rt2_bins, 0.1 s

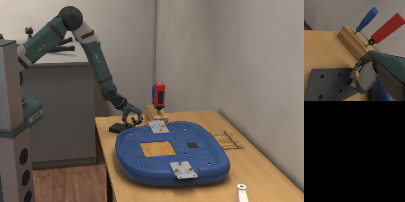R 389 -423 27, 4 -4 -100, 59 -81 6, 1, tips 17 34 106, 18 57 108, 7 43 71. Base. Camera -1284 -861 787, 92 19 -34, 21 -98 3

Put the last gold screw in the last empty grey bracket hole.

0 128 128 133 128 128 128 255 128 128 128 128 128 128 128 128 128 128 128 128
